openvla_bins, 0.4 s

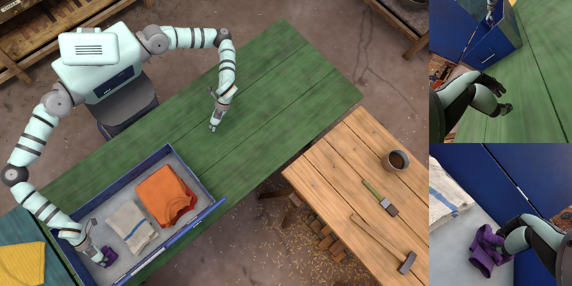R -446 470 1344, 14 48 86, 61 64 -46, 5, tips 10 29 104, 19 46 105, 3 48 107. L 1 -83 1497, -2 31 95, 36 -89 29, 24, tips 13 -21 104, 18 -58 106, 3 -58 105. Base. Camera 1470, 2 -31 -95

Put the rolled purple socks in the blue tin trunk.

127 128 129 128 127 128 0 128 128 128 128 128 128 128 128 128 128 128 128 128 128 128 76 128 128 128 128 128 128 128 128 128 128 128 128
